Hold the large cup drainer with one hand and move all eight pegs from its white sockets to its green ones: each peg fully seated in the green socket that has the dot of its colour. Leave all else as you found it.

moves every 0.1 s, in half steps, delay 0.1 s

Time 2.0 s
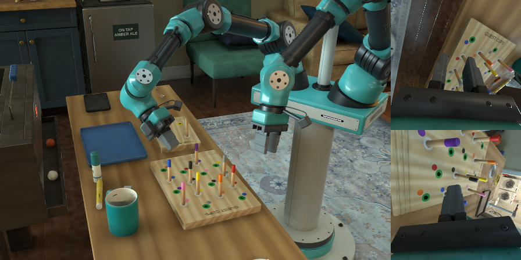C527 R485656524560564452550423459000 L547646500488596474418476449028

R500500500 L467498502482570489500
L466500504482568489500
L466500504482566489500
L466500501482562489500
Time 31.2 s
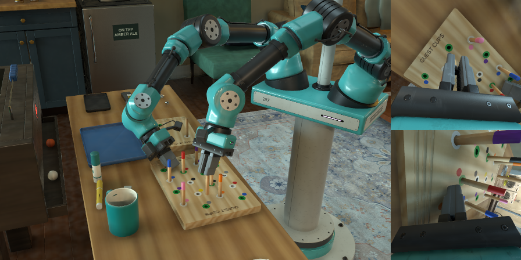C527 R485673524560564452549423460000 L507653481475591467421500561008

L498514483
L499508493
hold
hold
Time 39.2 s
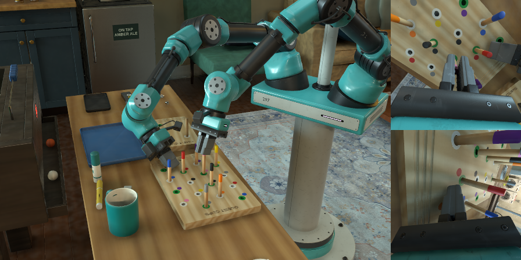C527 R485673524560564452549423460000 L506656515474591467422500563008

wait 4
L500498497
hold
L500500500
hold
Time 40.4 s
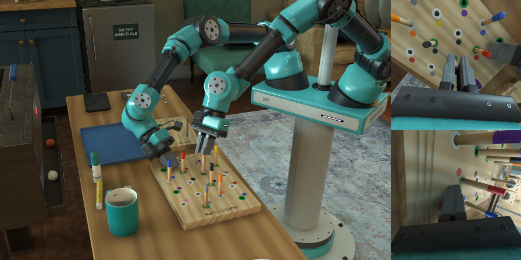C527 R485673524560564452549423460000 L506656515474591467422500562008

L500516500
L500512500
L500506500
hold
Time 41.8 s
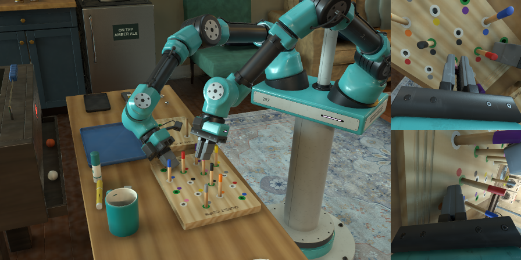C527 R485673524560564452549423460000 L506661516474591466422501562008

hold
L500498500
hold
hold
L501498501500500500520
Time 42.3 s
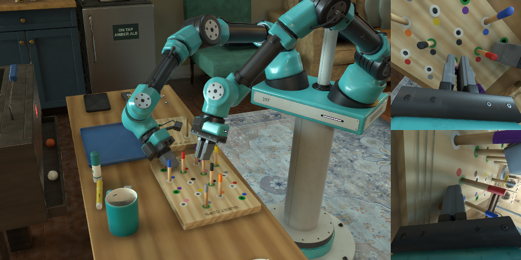C527 R485673524560564452549423460000 L506661515474591467422500562008

hold
hold
hold
hold
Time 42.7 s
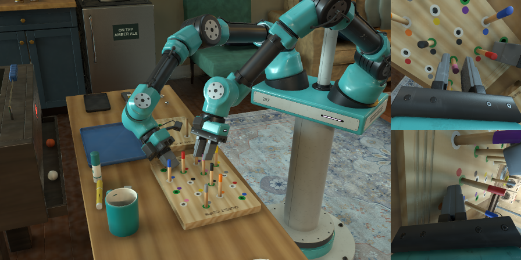C527 R485673524560564452549423460000 L506660516474591467422501562028

hold
L499492499
L499474499
L495458510500502500500
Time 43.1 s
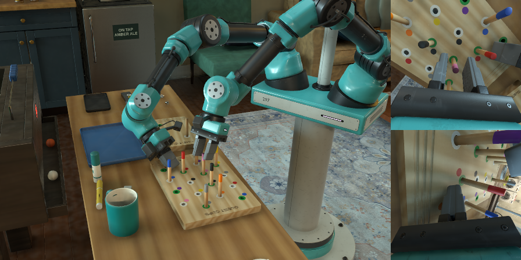C527 R485673524560564452549423460000 L506659516474591467422500562028

L490450528500504500500
L483466547501508499500
R500510500 L476494564500510500500
L478524560500508500500
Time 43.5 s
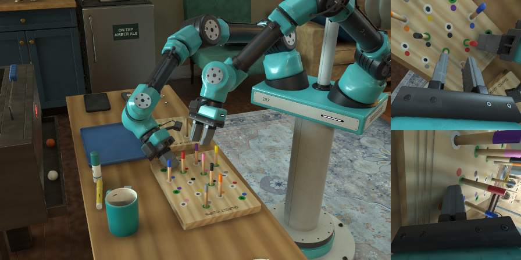C527 R485673524560564452549423460000 L503651523473591468425500566028

L487542536
L494546511500502500500
L498538504
L500524500
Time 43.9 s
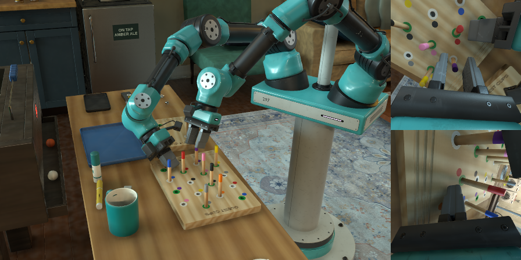C527 R485673524560564452549423460000 L500659530472591469427501568028

hold
hold
hold
L500500500500500500472
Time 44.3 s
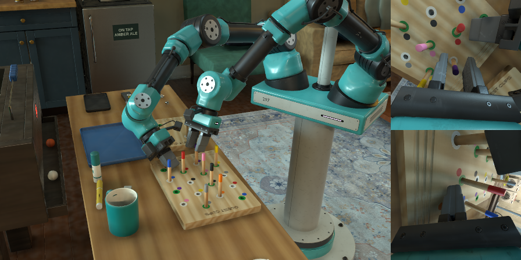C527 R485673524560564452549423460000 L500661530472591469427500568028

hold
hold
hold
hold
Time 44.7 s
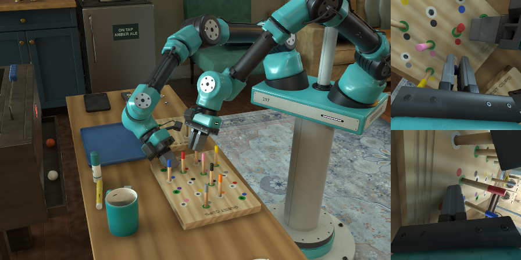C527 R485673524560564452549423460000 L500661530472591469427500568009

hold
R500514500 L500496500
R500520500 L500490500
R500522500 L500476500
L500462500
L500462500
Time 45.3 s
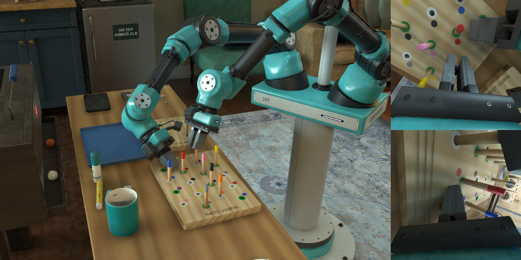C527 R485673524560563452549423460000 L500658529471591469427500568008

hold
L500500500
hold
hold
R500516500 L497492487
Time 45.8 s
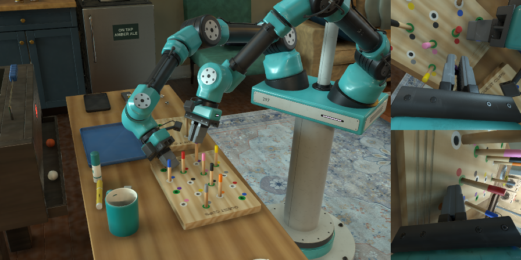C527 R485673524561563451549422460000 L500654530472591469427500568008

R500512500 L493484468
L489486448500502500500
L484494431
R500510500 L476498419
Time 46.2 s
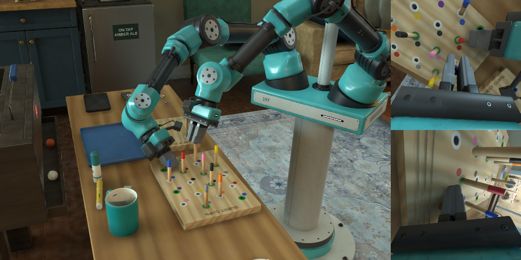C527 R485673524560563452549423460000 L499652523471591469427500569008

L470498415500502500500
L464500414
L459500418
L461508433497502500500
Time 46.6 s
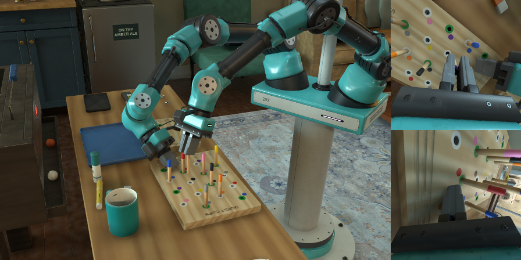C527 R485673524560564452549423460000 L492652503471591470428500570008

L466516447
L475520466
L487518479500500500500
L495510491
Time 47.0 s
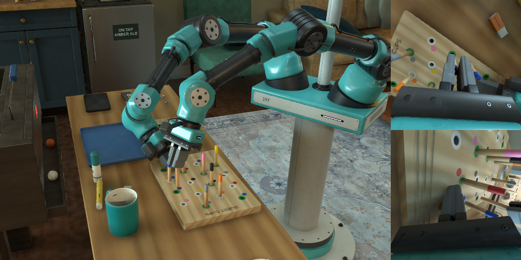C527 R485673524560564452549423460000 L487655494471591470429501570008

hold
hold
hold
L500504497
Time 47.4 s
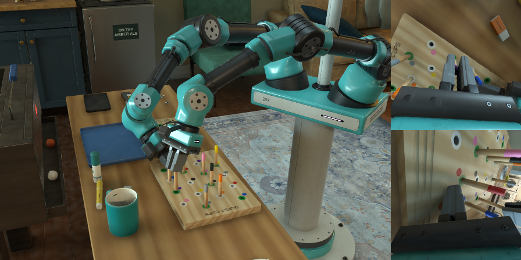C527 R485673524560564452549423460000 L486656492471591470429501570008

L502506496
L500512497
L499516499
L500514500
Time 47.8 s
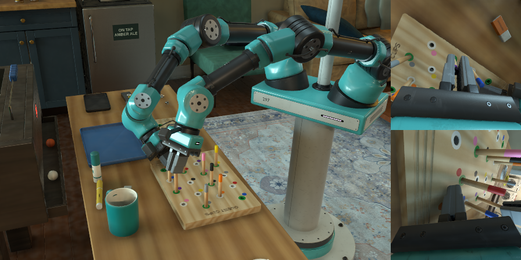C527 R485673524560564452549423460000 L486658492471591470429501570008

hold
L500504500
hold
L500506500
L500512500
L500520500
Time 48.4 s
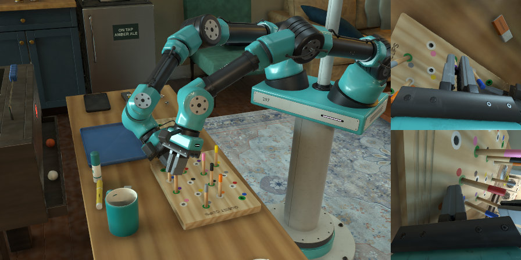C527 R485673524560564452549423460000 L486658492471591470429501570008

L500526500
L500526500
L500526500
hold
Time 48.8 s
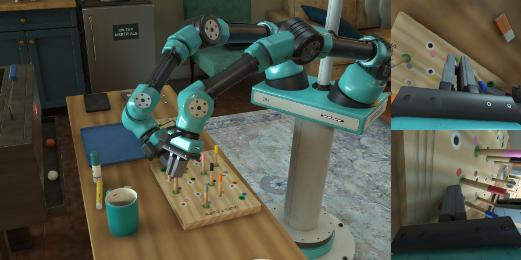C527 R485673524560564452549423460000 L486661492471591469429500570008

hold
L500508500
L500500500
L500498500
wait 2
L500498500500500500519
hold
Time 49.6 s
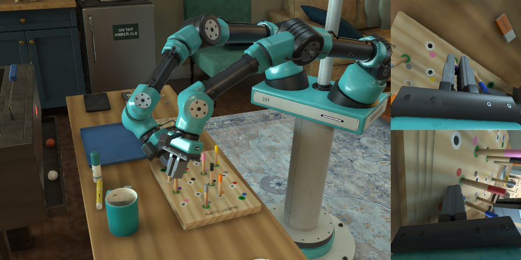C527 R485673524560564452549423460000 L486661492471591470429500570008

hold
hold
L500492500
L500474500
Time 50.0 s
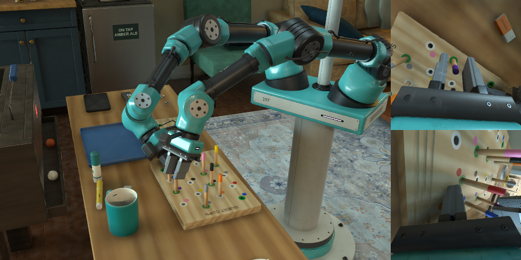C527 R485673524560564452549423460000 L486661492471591470429500570027

L497456511
L491450526500502500500
L483464544500506500500
L476494564500508500500
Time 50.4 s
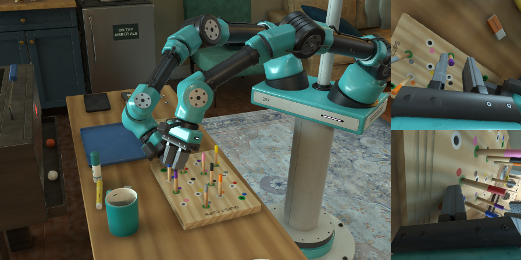C527 R485673524560564452549423460000 L485653495470591470429500571027

L477520561500508500500
L487542536501506499500
L495548512
L497536503
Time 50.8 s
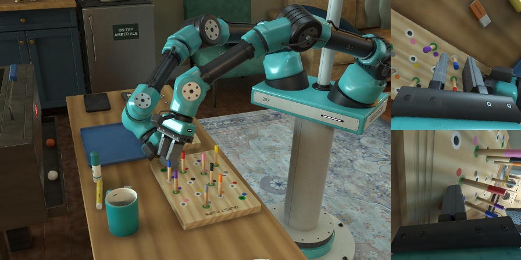C527 R485673524560564452549423460000 L481655506469591472433500574027

L499522501
L500510500
hold
hold
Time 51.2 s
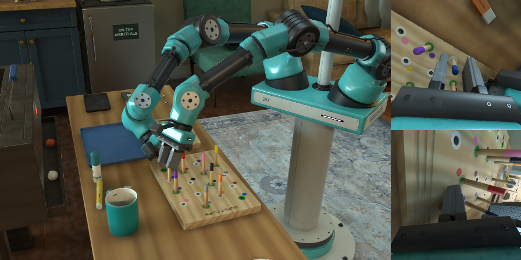C527 R485673524560564452549423460000 L481661506469591472433500575027

hold
L500500500500500500472
hold
hold
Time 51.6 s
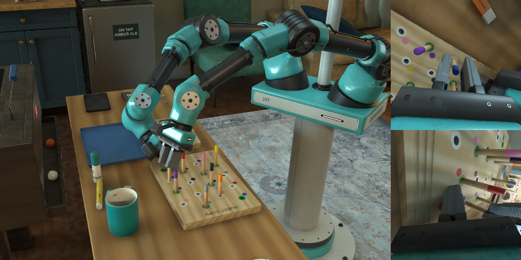C527 R485673524560564452549423460000 L481661506469591472433500575017

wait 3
R500512500 L500496500
R500516500 L500488500
R500518500 L500476500
L500462500
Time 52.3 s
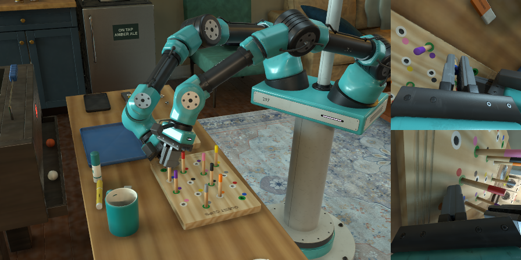C527 R485673524560564452549423460000 L481661506469591472433500575008

L500462500
L500486500
hold
hold
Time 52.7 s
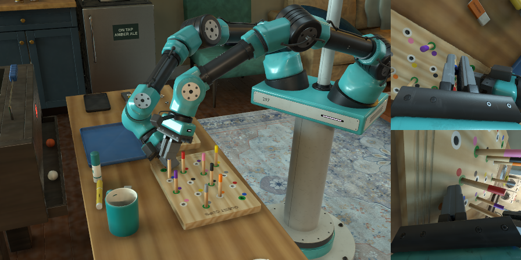C527 R485673524560563452549423460000 L481654506469591472433500575008

hold
hold
hold
L500502500
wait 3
R500514500 L506492489
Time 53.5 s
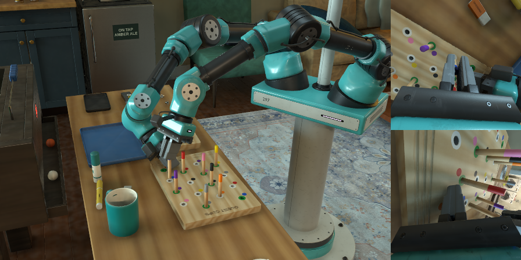C527 R485673524560563452549423460000 L481655506469591472433500574008

R500512500 L517484477
L535482464500502500500
L548490457500504500500
L563496457500504500500
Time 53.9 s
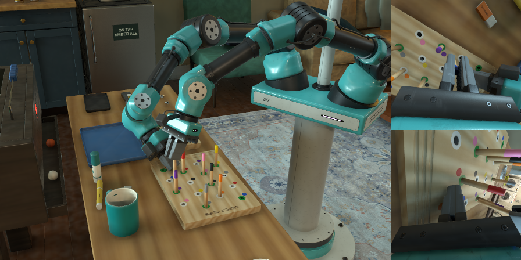C527 R485673524560564452549423460000 L486652501469591472434500575008

L576500465500504500500
L583500479500504500500
L586502491501504499500
L587502495501504499500
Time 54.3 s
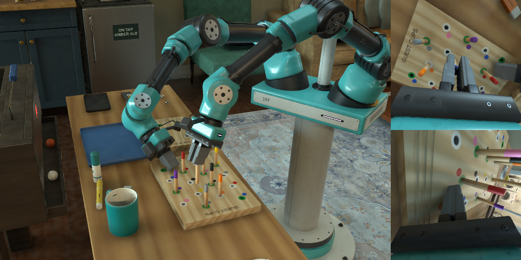C527 R485673524560564452549423460000 L503651495468591473436500577008

R500510500 L590500493500504500500
L585500481500504500500
L577502469
L563512463501502499500
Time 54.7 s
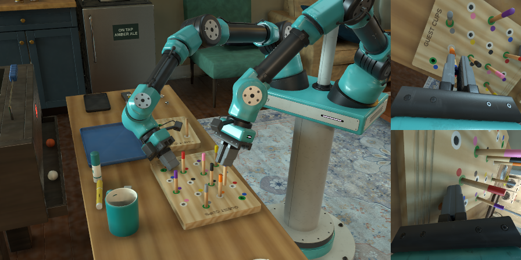C527 R485673524560564452549423460000 L523652491467591474439500579008

L547518466
L528522475
L515518484
hold
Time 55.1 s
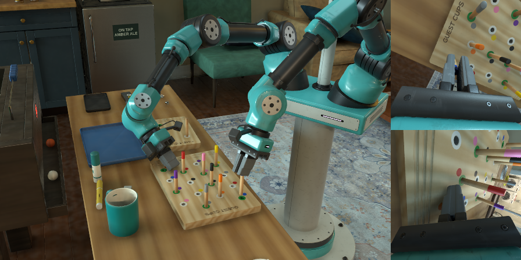C527 R485673524560564452549423460000 L530655486467591475439500579008

hold
L500500500
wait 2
L500504500
L499506501499502501500
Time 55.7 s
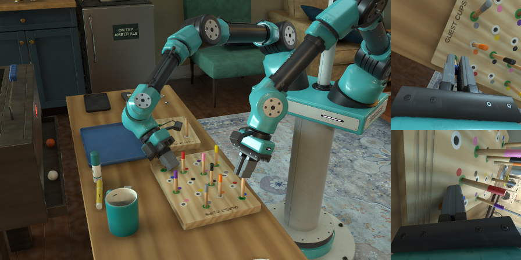C527 R485673524560564452549423460000 L531656485467591475439500579008

L499512501
L500516500500500500500
L500512500
L500506500
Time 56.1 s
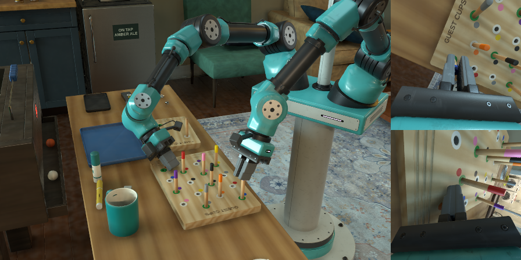C527 R485673524560564452549423460000 L531658485467591474440500580008

hold
hold
L500512500
L500520500
L500524500
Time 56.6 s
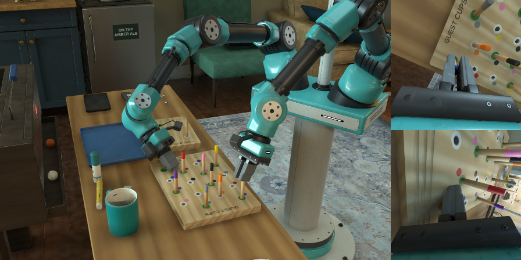C527 R485673524560564452549423460000 L531659485467591474440500580008

L500526500
L500524500
hold
hold
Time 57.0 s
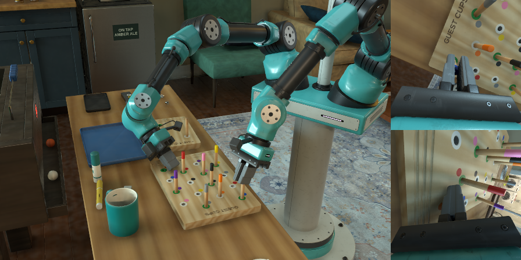C527 R485673524560564452549423460000 L531661486466590474440500580008

L501510499
L501502499
L500500500
hold
hold
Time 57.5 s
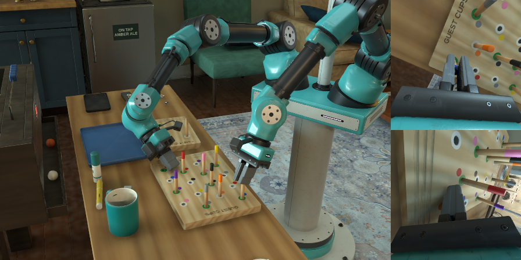C527 R485673524560564452549423460000 L531661485466591474440500580008

L501500501500500500519
hold
hold
hold
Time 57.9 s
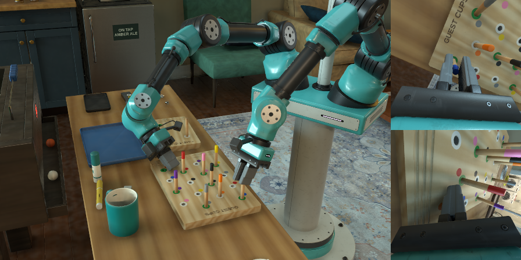C527 R485673524560564452549423460000 L531661486466591474440500580018

hold
hold
L499490499
L499472499
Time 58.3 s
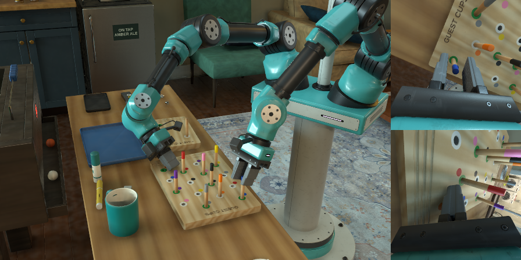C527 R485673524560564452549423460000 L531661486466591474440500580027

L490456501500502500500
L473450505500504500500
L450466510501506499500
L430492511501508499500
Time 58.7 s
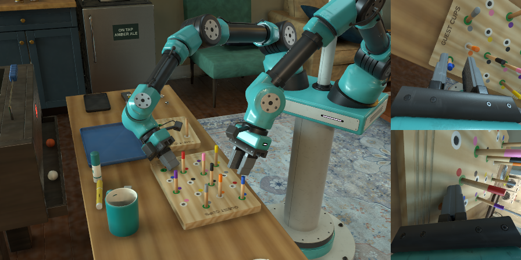C527 R485673524560564452549423460000 L527651486466591475441500581027

L436522512500506500500
L461542508497504500500
L486546502
L496536498
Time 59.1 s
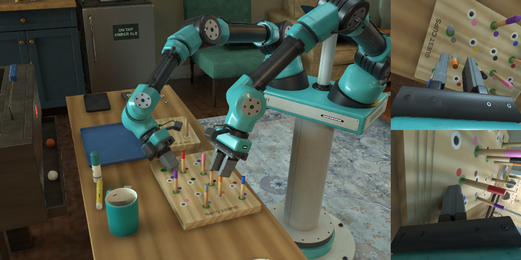C527 R485673524560564452549423460000 L516657488465591476445501583027

L499522499
L500510500
L500502500
hold
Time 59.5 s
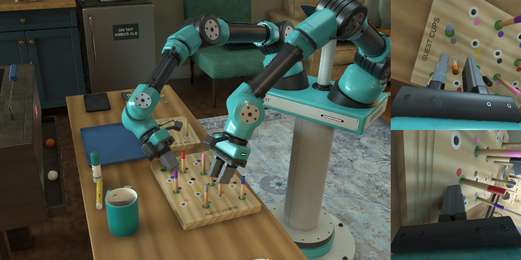C527 R485673524560564452549423460000 L516661488465591476445501583027

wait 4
L500498500
hold
hold
hold
L499502499500500500472
hold
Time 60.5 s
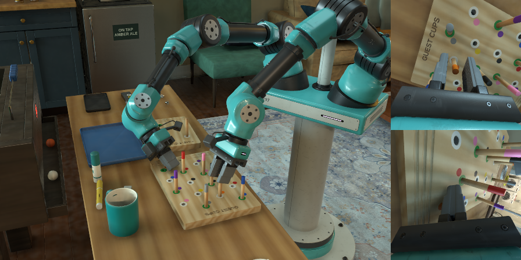C527 R485673524560564452549423460000 L516661488465591476445501583027

L500500500
hold
hold
hold
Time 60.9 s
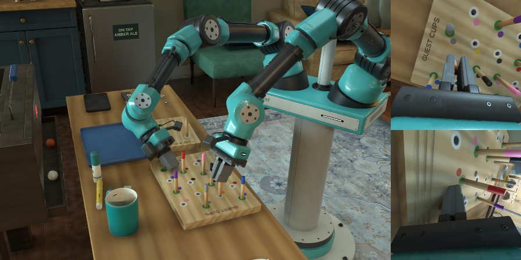C527 R485673524560564452549423460000 L516661488465591476445501583008

R500516500 L500496500
R500528500 L500488500
R500534500 L500476500
L500462500
L500464500
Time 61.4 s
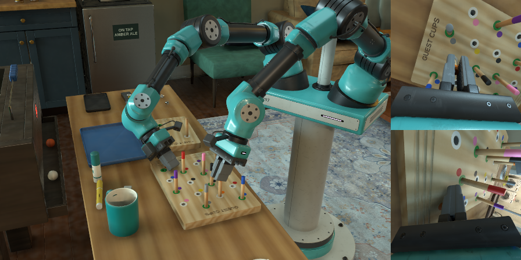C527 R485673524561563451549422460000 L516658488465590476445501583008

L500486500501500499500
hold
hold
hold
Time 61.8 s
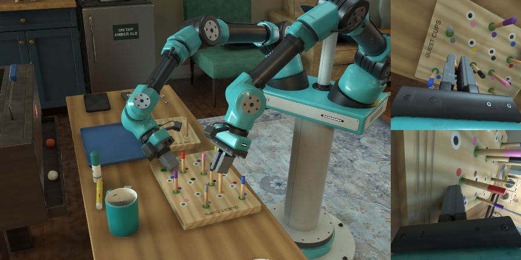C527 R485673524561563451548422460000 L516654488465591476445501583008

hold
hold
L499504499
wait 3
R500510500 L488492508
